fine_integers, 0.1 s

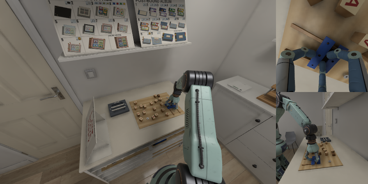R 471 -362 16, 1 0 -100, 100 -5 1, 29, tips 0 -26 133, 18 12 132, -16 11 132. Base. Camera 47 177 722, 70 -29 -65, -39 -92 0
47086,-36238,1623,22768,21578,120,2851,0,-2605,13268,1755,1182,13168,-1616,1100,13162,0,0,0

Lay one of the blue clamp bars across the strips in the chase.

47287,-35674,3381,22528,21823,123,1356,0,-2210,13070,1602,952,13077,-1581,877,13052,-9,-3,2
